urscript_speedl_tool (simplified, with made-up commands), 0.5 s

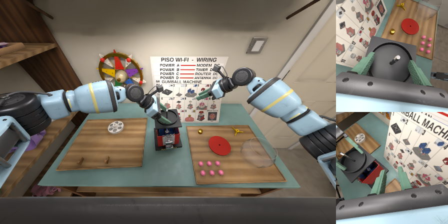R 172 357 488, -63 70 34, 49 1 87, 29. L -6 419 402, 66 75 9, 14 -1 -99, 84. Base. Head 0 44. Camera 625, 0 70 72, 100 0 0

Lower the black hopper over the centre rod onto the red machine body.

right: speedl(in_tool([0.000, 0.000, 0.000, 0.00, 0.00, 0.00]), a=5)
right: rq_move(187)
left: speedl(in_tool([-0.067, 0.000, 0.078, 0.00, 0.00, 0.00]), a=5)
left: rq_move(49)
set_base([0.000, 0.000, 0.001])
set_head([0.00, 0.00])
